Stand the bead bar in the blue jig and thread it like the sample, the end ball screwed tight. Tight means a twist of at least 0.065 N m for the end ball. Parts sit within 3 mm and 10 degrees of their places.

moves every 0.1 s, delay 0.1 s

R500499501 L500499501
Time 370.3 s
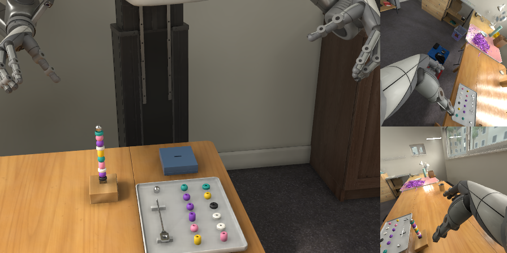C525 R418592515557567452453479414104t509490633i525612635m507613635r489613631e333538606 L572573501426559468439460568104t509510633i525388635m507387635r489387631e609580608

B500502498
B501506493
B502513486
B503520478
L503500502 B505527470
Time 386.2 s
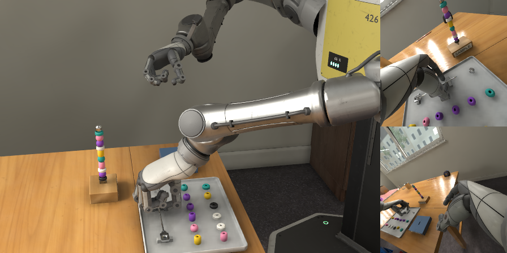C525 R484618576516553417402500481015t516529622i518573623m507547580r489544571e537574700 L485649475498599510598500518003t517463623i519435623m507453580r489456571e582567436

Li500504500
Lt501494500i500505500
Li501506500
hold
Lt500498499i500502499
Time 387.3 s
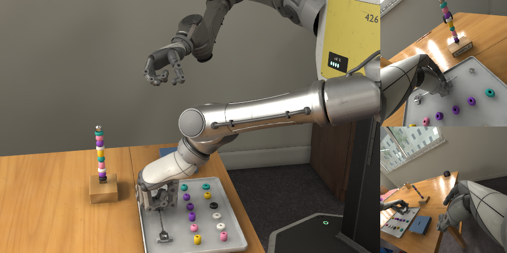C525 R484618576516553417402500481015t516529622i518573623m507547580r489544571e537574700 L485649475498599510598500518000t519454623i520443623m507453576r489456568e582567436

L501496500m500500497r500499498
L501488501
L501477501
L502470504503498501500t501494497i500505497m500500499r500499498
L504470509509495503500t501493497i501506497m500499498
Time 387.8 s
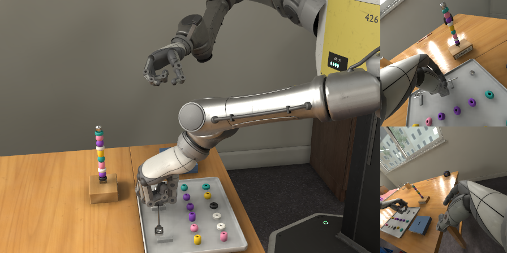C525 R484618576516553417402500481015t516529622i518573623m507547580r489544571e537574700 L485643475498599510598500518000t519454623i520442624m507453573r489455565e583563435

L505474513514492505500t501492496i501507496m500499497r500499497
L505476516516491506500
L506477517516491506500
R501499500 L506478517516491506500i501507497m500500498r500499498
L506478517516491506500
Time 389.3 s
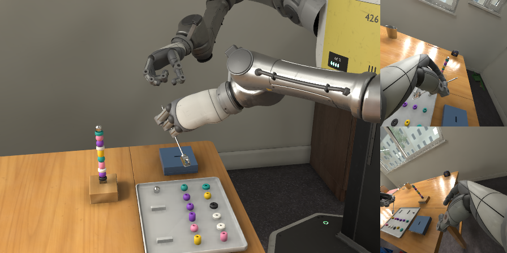C525 R484618576516553417402500481015t516529622i518573623m507547580r489544571e537574700 L489611504457557570583495556000t519454622i519443624m507452568r489453560e598575426

L504502516516509506500
L504504517517510506500
L504505518517510506500
L503504518517509507500
L503505518516509507500
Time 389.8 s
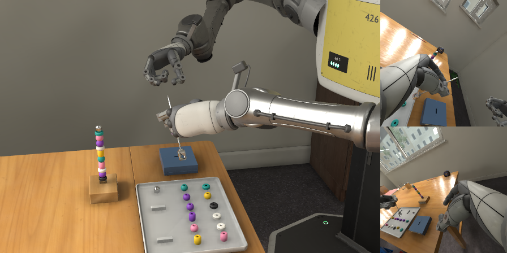C525 R484618576516553417402500481015t516529622i518573623m507547580r489544571e537574700 L491612513464532588591490541000t519454622i519443624m507452568r489453560e598581426

L503505518516509506500
L503505518516509506500
L504506519516510506500
L504506519516510506500
L503507517514508505500
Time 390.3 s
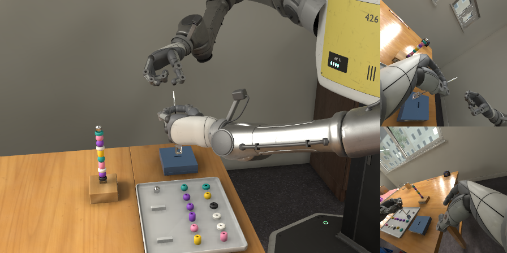C525 R484618576516553417402500481015t516529622i518573623m507547580r489544571e537574700 L492614524480499598598492520000t519454623i519443624m507452568r489453560e587580433

L502512512510505503500
L502511506506503502500
hold
hold
L501499500
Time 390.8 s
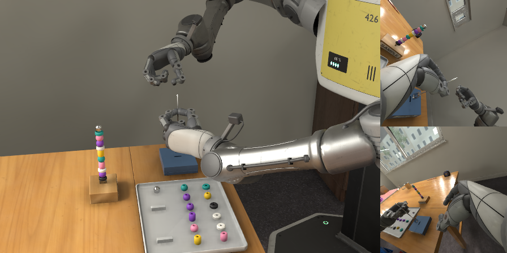C525 R484618576516553417402500481015t516529622i518573623m507547580r489544571e537574700 L493617528487486598599494512000t519454623i519443624m507452568r489453560e584587436

hold
L501502500
L500505499501499500500
L500506499502498500500
hold
hold
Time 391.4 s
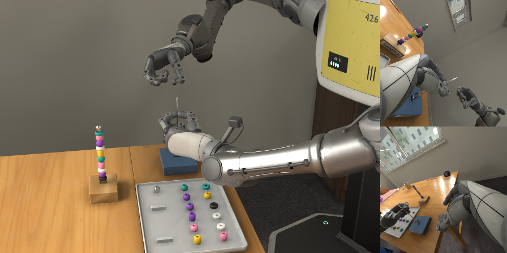C525 R484618576516553417402500481015t516529622i518573623m507547580r489544571e537574700 L493620528485484598599494514000t519454623i519443624m507452568r489453560e584590437

L501499500
hold
L501499500501501500500t501491496i501506497
L502499500502502500500
hold
hold
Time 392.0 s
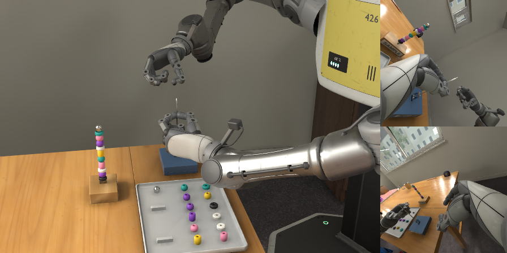C525 R484618576516553417402500481015t516529622i518573623m507547580r489544571e537574700 L493620528487483598599494512000t519454623i519443624m507452568r489453560e584590437

hold
L501500500500500501500
L501501500
L501501500
L501501500
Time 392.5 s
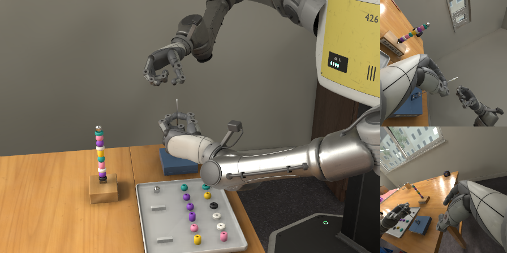C525 R484618576516553417402500481015t516529622i518573623m507547580r489544571e537574700 L493620528487482598599494512000t519454623i519443624m507452568r489453560e584590437

L501501500
L501502500
L502502500
L502502500
hold
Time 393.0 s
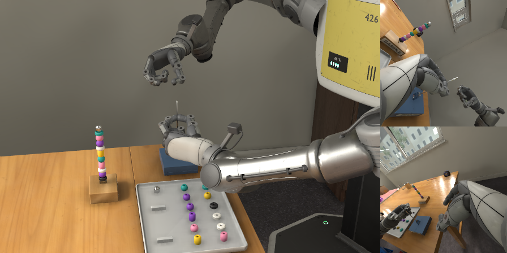C525 R484618576516553417402500481015t516529622i518573623m507547580r489544571e537574700 L493621528487483598599494512000t519454623i519443624m507452568r489453560e584591438

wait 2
L501500500
L501502500
L501504500
L501504500
hold
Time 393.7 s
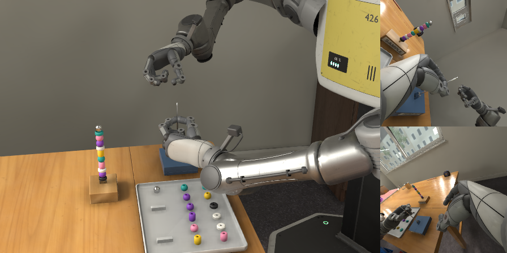C525 R484618576516553417402500481015t516529622i518573623m507547580r489544571e537574700 L493623528487483598599494512000t519454623i519443624m507452568r489453560e583592438

hold
hold
Lt501495498i501503499
Lt500500501i500501500
Lt500501500i500499500
hold
